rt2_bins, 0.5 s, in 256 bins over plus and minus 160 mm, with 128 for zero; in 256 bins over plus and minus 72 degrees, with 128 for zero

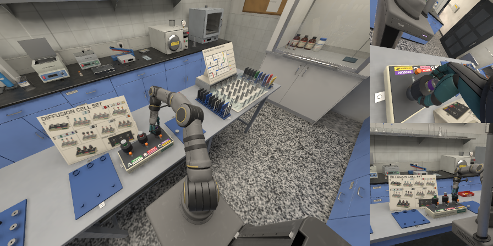R 497 -54 125, 0 -1 -100, -60 80 -1, 50, tips 12 8 105, 18 72 106, 4 70 106. Base. Camera 3 110 697, 54 -42 -73, -61 -79 0

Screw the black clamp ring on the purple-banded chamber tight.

0 128 130 128 129 128 25 156 130 152 122 128 110 125 128 118 125 128 128 128
